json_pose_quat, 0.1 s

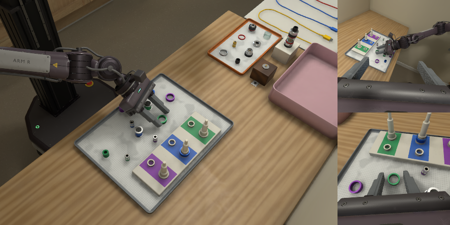R 641 -96 25, 77 17 -62, 22 -98 0, 42. L 535 185 316, 7 -89 -45, -96 -18 21, 110. Camera 952 -529 790, -32 49 -81, 81 59 4
{"right": {"position": [0.641, -0.096, 0.025], "rotation": [0.046, -0.895, -0.100, -0.433], "gripper": 0.042}, "left": {"position": [0.535, 0.185, 0.316], "rotation": [0.399, 0.690, -0.501, 0.338], "gripper": 0.110}}

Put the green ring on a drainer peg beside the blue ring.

{"right": {"position": [0.641, -0.096, 0.021]}}
